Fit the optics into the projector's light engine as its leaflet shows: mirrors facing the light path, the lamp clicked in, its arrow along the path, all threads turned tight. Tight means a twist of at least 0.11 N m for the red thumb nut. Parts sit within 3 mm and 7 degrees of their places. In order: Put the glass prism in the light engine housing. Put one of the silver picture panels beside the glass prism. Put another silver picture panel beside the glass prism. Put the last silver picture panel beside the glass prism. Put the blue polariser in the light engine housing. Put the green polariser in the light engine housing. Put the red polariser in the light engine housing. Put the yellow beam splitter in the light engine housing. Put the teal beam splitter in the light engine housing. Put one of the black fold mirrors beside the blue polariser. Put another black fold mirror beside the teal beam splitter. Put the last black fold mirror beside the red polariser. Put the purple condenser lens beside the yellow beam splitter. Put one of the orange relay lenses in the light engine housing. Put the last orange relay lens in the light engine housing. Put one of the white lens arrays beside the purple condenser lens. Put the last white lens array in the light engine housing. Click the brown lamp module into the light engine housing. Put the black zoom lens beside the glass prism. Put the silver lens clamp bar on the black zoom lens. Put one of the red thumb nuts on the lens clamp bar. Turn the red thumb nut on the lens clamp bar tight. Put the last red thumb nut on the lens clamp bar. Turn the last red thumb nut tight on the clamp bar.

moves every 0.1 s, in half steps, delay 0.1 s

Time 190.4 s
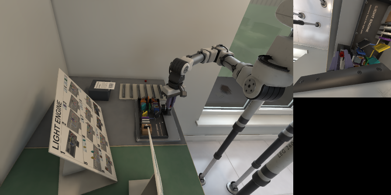C537 R544635409500600499410500457014e611577470

R500500500500620500500e500502500
R500500500500620500500
R501500502500618500500e504500502
R503500501500618500500
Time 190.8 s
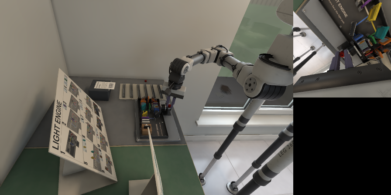C537 R544635409500600500408500540014e611578470

R503500501500618500500e504498502
R503500501500618500500
R503500501499618498500
R502500499499620498500e501506502
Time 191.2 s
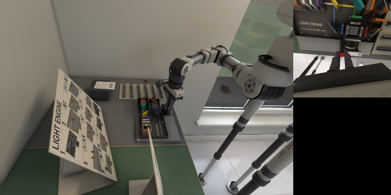C537 R544635409499600500468500595014e611578470

R502500499500620500500
R502500499500618500500
R502500499498618501500e506504501
R502500499498618501500
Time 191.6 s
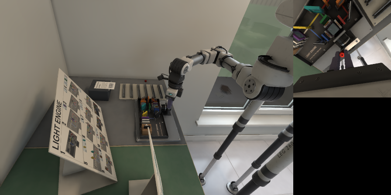C537 R544635409500600500550500587014e611579470

R502500499498618501500
R502500499497618499500e502506499
R502500499497618499500
R502500499498618501500
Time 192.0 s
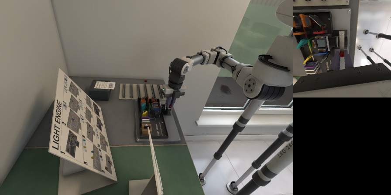C537 R544635409500600499598500521014e611580470

R502500499500606500500e500506500
R501500497500580500500
R501500497500550500500
R501500497500522500500
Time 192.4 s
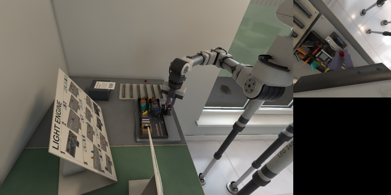C537 R544635409500600500590500456014e611581469

hold
hold
R502500499500500500510
hold
hold
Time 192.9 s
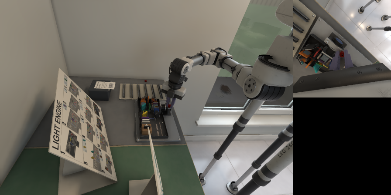C537 R544635409500600500587500450014e611581469

hold
R499500498500494500500
R497500499500470500500
R498500501500442500500e500496500
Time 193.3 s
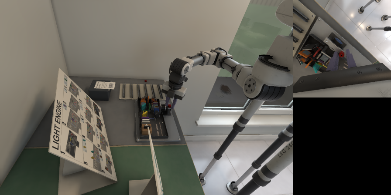C537 R544635409500600500587500451024e611581469

R500500500500414500500
R500500500500394500500e500490500
R500500500500384500500
R501500502500382500500
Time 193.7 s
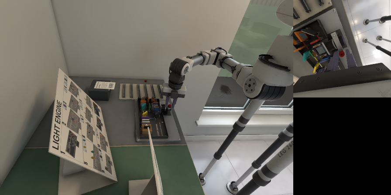C537 R544635409500600500600500505024e611581469

R500500500500382500500e500492500
R500500500500380500500
R500500500500380500500
R500500500500382500500e500494500
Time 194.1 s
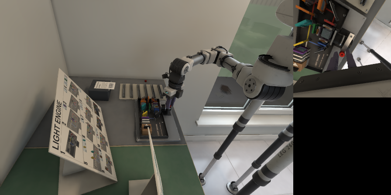C537 R544635409500600499563501578024e611579470

R500500500500382500500
R500500500502382499500
R500500500500382500500e500496500
R500500500500382500500
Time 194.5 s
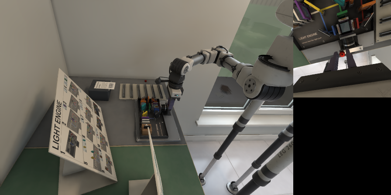C537 R544635409500600499484501599024e611579470

R500500500501382502500
R500500500501382502500e500490500
R500500500500382500500
R500500500502382499500
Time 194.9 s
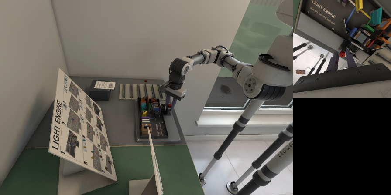C537 R544635409499600499416500554024e611578470

R500500500500380500500e500496500
R500500500500380500500
R500500500500382500500
R500500500501382502500e499498498
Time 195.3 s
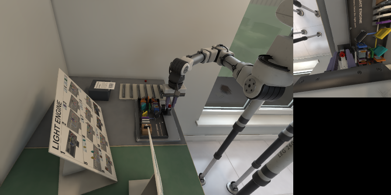C537 R544635409500600499404500472024e611577470

R500500500501382502500
R500500500500382500500
R500500500500382500500e500494500
R500500500500386500500
